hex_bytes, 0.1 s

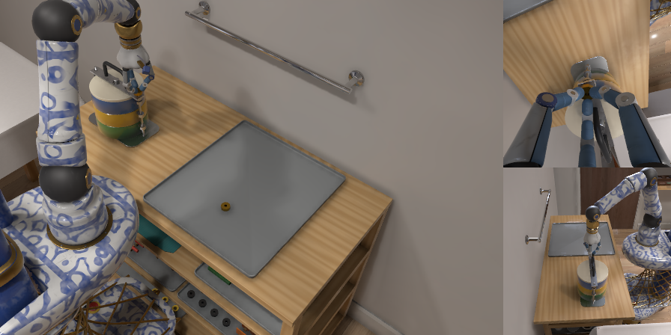R -298 911 1217, 0 100 1, -100 0 -7, 11, tips 0 -14 146, 12 6 146, -11 7 146. Base. Camera 1121, 4 71 70, 100 -5 0

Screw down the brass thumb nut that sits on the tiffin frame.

8008008008037FEAD0EA1800800800800800800800800800800800800
